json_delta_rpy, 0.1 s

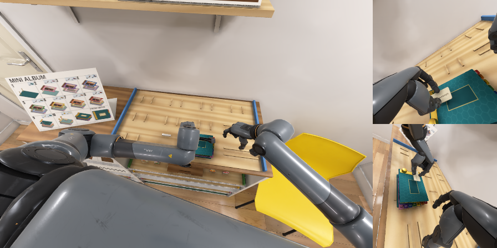R 471 -91 119, 0 -2 -100, 56 83 -2, 47, tips 17 3 123, 27 89 125, 6 44 75, -13 40 67. L 437 112 94, 0 0 -100, -93 -37 0, 2, tips 16 -34 123, 25 -61 124, 6 -45 63, -13 -42 57. Base. Head 19 56. Camera 118 23 705, 53 18 -83, 32 -95 0

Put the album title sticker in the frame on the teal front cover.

{"right": {"grip": 0.48}, "left": {"position": {"x": -0.7, "y": -11.4, "z": -3.4}, "rotation": {"roll": 0.0, "pitch": 0.3, "yaw": 0.3}, "grip": 0.00}}
